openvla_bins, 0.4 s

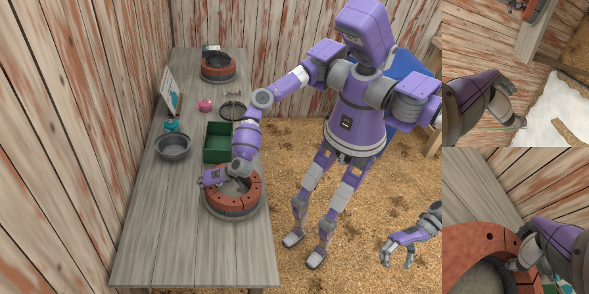R -51 174 1338, -15 43 89, -99 -3 -15, 39, tips 16 17 125, 22 71 125, 5 71 125, -12 71 121. L 575 383 1012, -19 98 9, 98 19 3, 62, tips 15 -9 125, 21 -85 126, 4 -85 126, -12 -86 122. Base. Camera 1109, 1 -74 -67

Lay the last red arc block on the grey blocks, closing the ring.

128 128 129 128 128 128 95 128 94 140 129 145 134 128 140 133 128 133 129 128 128 128 128 128 128 164 128 128 128 128 128 128 128 128 128 128 128 128 128 128 128
